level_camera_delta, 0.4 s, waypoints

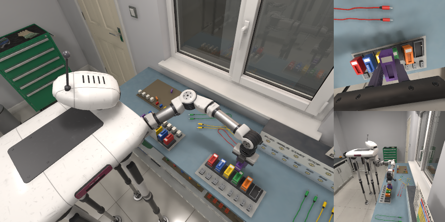R 292 965 455, -1 100 0, 71 1 -70, 29. Base. Camera 1127, -8 75 66, 99 10 0

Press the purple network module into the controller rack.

R558522409500499499471 B500500500
